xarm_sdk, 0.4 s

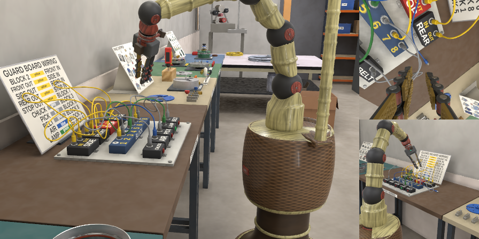R 652 -18 1080, 5 -52 -85, 64 -64 43, 24. Base. Camera 851 1497 1322, -22 -94 -27, -97 23 1
arm.set_servo_cartesian([652.1, -18.4, 1079.9, 153.4, 17.2, 36.6])
arm.set_gripper_position(158)
base.move(0.0, 0.0, 0.0)

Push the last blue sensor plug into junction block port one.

arm.set_servo_cartesian([670.6, -86.4, 1067.3, 164.6, 29.5, 49.4])
